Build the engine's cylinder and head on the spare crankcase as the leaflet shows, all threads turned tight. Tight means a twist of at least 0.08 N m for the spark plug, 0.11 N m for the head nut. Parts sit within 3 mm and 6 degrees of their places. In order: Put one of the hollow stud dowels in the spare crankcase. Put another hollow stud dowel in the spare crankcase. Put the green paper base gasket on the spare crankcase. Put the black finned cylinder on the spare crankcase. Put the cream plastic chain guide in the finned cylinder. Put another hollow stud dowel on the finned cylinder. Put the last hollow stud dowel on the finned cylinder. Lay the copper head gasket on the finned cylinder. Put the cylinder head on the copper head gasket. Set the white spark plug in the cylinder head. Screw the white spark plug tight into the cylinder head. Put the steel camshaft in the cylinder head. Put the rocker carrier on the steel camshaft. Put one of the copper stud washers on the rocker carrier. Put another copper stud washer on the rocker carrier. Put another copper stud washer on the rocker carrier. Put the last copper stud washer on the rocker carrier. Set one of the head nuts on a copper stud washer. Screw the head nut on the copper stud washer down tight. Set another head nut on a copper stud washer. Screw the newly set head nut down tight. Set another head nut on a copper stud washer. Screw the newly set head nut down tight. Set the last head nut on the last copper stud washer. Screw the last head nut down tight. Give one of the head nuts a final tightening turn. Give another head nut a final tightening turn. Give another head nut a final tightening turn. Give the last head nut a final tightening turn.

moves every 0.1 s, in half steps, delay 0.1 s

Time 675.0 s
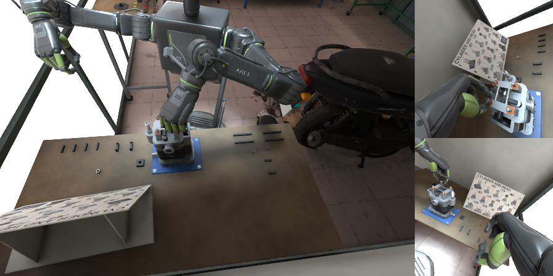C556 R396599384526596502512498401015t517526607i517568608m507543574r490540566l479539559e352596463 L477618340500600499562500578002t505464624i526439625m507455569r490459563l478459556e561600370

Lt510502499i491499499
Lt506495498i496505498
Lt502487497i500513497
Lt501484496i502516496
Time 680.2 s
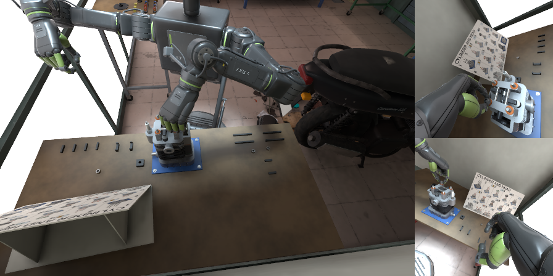C556 R396599384526596502512498401015t517526607i517568608m507543574r490540566l479539559e352596463 L477617341500600499562500578000t509462624i523443625m507455569r490459563l478459556e561600370

Lt497499500i503501500
Lt495501500i505499500
Lt496502500i504498500
Lt501505500i499495500
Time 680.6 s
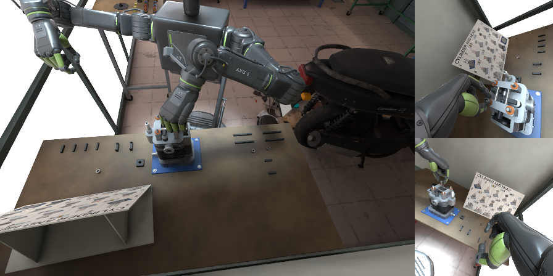C556 R396599384526596502512498401015t517526607i517568608m507543574r490540566l479539559e352596463 L477618341500600499562500578000t505461624i527443625m507455569r490459563l478459556e561600370

Lt507507500i493494500
Lt511506500i489494500
Lt510503500i490498500
Lt506497499i494504499
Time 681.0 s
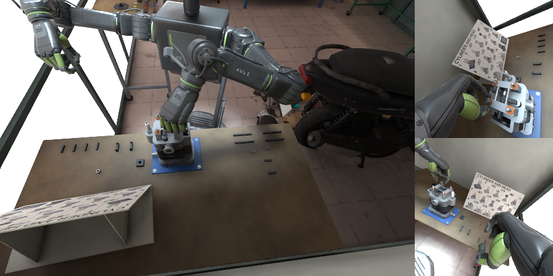C556 R396599384526596502512498401015t517526607i517568608m507543574r490540566l479539559e352596463 L477618341500600499562500578008t512468624i519436625m507455569r490459563l478459556e561600370

Lt503489497i499512497
Lt501483496i502516496
Lt498485496i503515496
Lt498485496i503515495
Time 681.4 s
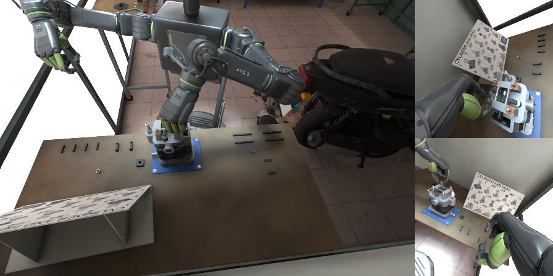C556 R396599384526596502512498401015t517526607i517568608m507543574r490540566l479539559e352596463 L477618341500600499562500578002t516465624i516440625m507455569r490459563l478459556e561600370

Lt498485495
Lt500484495i503515494
Li503515494
Lt501483495
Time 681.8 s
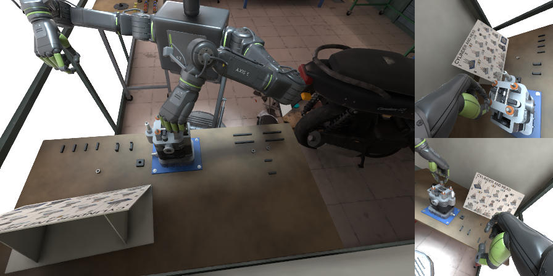C556 R396599384526596502512498401015t517526607i517568608m507543574r490540566l479539559e352596463 L477618341500600499562500578001t512464624i519441625m507455569r490459563l478459556e561600370

Li501515495
Lt503483496i500515495
Li500516495
Lt497498500i503502500
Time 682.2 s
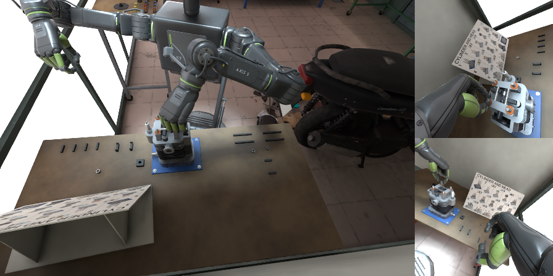C556 R396599384526596502512498401015t517526607i517568608m507543574r490540566l479539559e352596463 L477617341500600499562500578000t508461624i522442625m507455569r490459563l478459556e561600370

Lt495500500i504500500
Lt495502500i504498499
Lt499504500i501497499
Lt505506500i496494500
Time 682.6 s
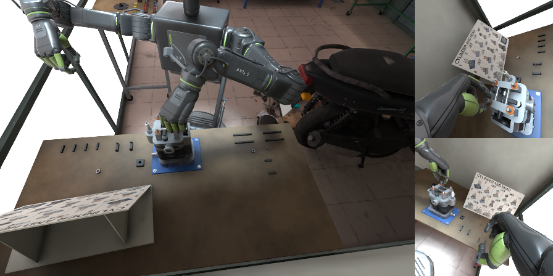C556 R396599384526596502512498401015t517526607i517568608m507543574r490540566l479539559e352596463 L477618341500600499562500578000t503462624i527442625m507455569r490459563l478459556e561600370

Lt510506500i490494500
Lt512505500i489496500
Lt509500499i493501499
Lt505492498i498509498
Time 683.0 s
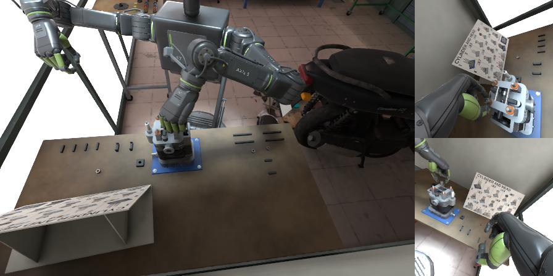C556 R396599384526596502512498401015t517526607i517568608m507543574r490540566l479539559e352596463 L477618341500600499562500578008t514468624i517436625m507455569r490459563l478459556e561600370

Lt501485496i501515496
Lt500484496i502516496
Lt497485496
Li503515495
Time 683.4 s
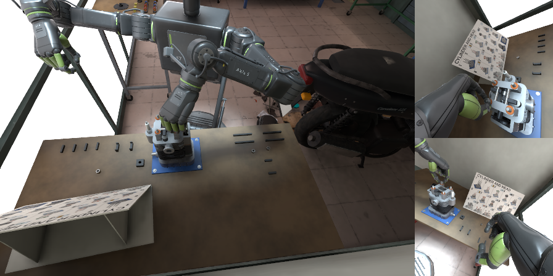C556 R396599384526596502512498401015t517526607i517568608m507543574r490540566l479539559e352596463 L477618341500600499562500578002t517464624i516440625m507455569r490459563l478459556e561600370

Lt498485495
Lt499484495i504515494
Lt500483495
Li503516495
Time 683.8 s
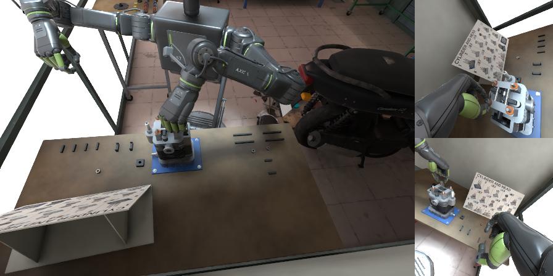C556 R396599384526596502512498401015t517526607i517568608m507543574r490540566l479539559e352596463 L477617341500600499562500578001t512464624i519441625m507455569r490459563l478459556e561600370

Lt502483496
Lt503483496
L503500500i498515494
Lt496499500i503500500
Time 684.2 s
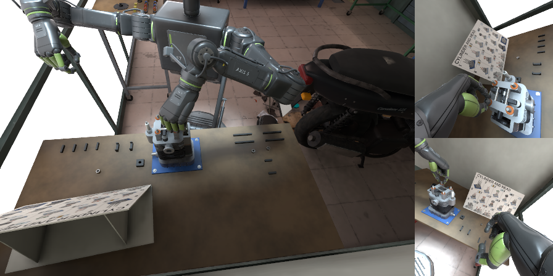C556 R396599384526596502512498401015t517526607i517568608m507543574r490540566l479539559e352596463 L477617341500600499562500578000t508461624i523443625m507455569r490459563l478459556e561600370

Lt495501500i505498500
Lt496503500i503497500
Lt502505500i498495500
Lt508507500i492494500
